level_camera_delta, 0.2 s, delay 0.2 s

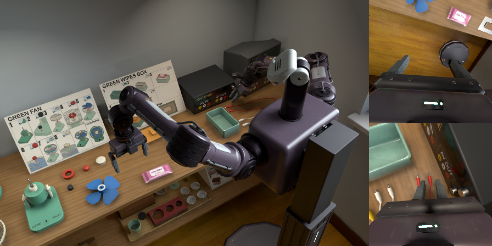R 208 1186 1495, -52 86 4, -18 -15 97, 26. L -242 900 799, 0 100 0, 78 0 62, 110. Base. Camera 1254, -4 67 74, 100 5 0

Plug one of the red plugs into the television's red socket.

R496508500500500500500 L500500500500500500500 B500500500
